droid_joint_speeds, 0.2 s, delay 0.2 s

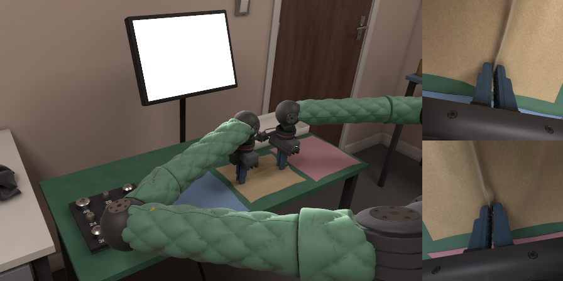R joints 86 21 -91 99 86 -88 -26, 739 76 15, 0 0 -100, 97 24 0, 5. L joints 68 53 -69 116 79 -98 -17, 695 251 15, 0 0 -100, -97 -24 0, 5. Torso joints 473. Base. Camera -249 696 727, 83 -29 -48, -31 -95 4

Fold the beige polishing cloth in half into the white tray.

[0.07, 0.00, 0.07, 0.01, 0.08, -0.08, 0.01, 1.00, 0.08, -0.01, 0.07, 0.02, 0.10, -0.11, 0.02, 1.00, 0.000, 0.000, 0.000, 0.00]
